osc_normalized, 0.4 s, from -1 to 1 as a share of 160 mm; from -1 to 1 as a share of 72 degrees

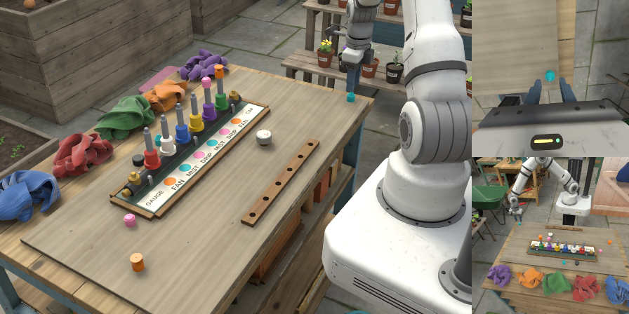R 414 -419 67, 0 -1 -100, 12 -99 1, 37. Base. Camera -104 746 752, 51 -61 -61, -78 -62 -4

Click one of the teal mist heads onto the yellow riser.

[0.005, 0.006, -0.100, 0.000, 0.000, 0.000, 0.34, 0.000, 0.000, 0.000]
